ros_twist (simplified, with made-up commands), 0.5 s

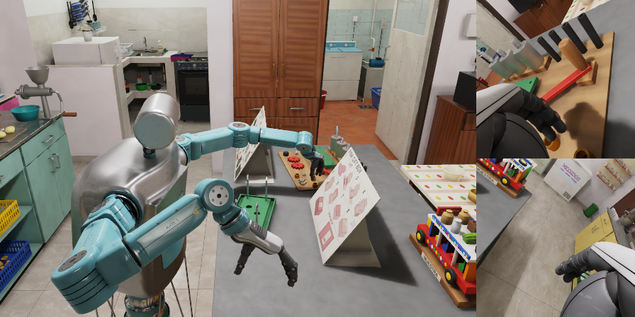R 493 -330 282, 0 0 -100, 100 0 0, 96, tips 15 -12 123, 21 106 124, 4 106 125. L 590 617 71, 0 0 -100, -43 -90 0, 41, tips 15 -17 124, 24 -72 126, 6 -73 125. Base. Camera 582 -984 854, -20 89 -41, 98 22 -1

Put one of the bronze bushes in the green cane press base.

right_twist: {linear: {x: 0.000, y: 0.000, z: 0.000}, angular: {x: 0.00, y: 0.00, z: 0.00}}
right_gripper: {position: 0.096}
right_thumb: {thumb_x: 0.000, thumb_y: 0.000, thumb_z: 0.000}
right_index: {index_x: 0.000, index_y: 0.000, index_z: 0.000}
right_middle: {middle_x: 0.000, middle_y: 0.000, middle_z: 0.000}
left_twist: {linear: {x: 0.002, y: -0.005, z: -0.025}, angular: {x: 0.00, y: 0.02, z: 0.01}}
left_gripper: {position: 0.035}
left_thumb: {thumb_x: 0.000, thumb_y: -0.011, thumb_z: 0.000}
left_index: {index_x: 0.000, index_y: 0.001, index_z: 0.000}
left_middle: {middle_x: 0.000, middle_y: 0.000, middle_z: 0.000}
cmd_vel: {linear: {x: 0.000, y: 0.000}, angular: {z: 0.000}}
